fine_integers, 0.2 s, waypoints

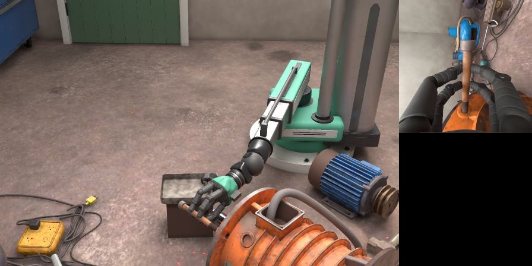R 428 854 284, 66 71 -24, -12 -21 -97, 9, tips 18 -10 146, 18 15 146, -18 13 145, -18 -12 145. Camera 349 1907 1184, 6 -86 -51, -100 -6 -1
42781,85448,28408,-17391,6235,-5666,871,1820,-955,14569,1842,1516,14558,-1842,1295,14515,-1842,-1172,14493

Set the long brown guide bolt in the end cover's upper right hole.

42421,85721,28465,-17389,6238,-5656,0,1819,1233,13356,1842,-1742,12746,-1842,-1939,12701,-1842,1931,12679
